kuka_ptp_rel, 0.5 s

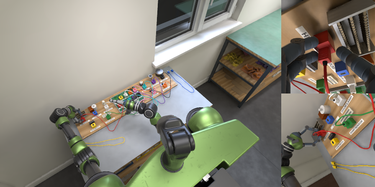R joints -7 -2 136 39 -50 144, 563 -69 1026, 68 37 -63, -45 -47 -76, 126, tips 0 -75 146, 12 74 146, -12 74 146. L joints 6 43 57 41 -72 147, 753 181 853, -7 -34 -94, 87 -48 11, 25, tips 0 20 145, 12 -22 147, -12 -21 147. Torso joints 537. Base. Camera -48 158 1995, 51 -33 -79, -56 -83 -2

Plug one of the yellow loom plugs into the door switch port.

L: PTP_REL {A1 0.12, A2 -0.08, A3 0.57, A4 -0.05, A5 -0.44, A6 0.24}
L: SET_thumb({thumb_x 0.0, thumb_y 0.9, thumb_z -0.5})
L: SET_index({index_x 0.0, index_y 6.3, index_z -2.0})
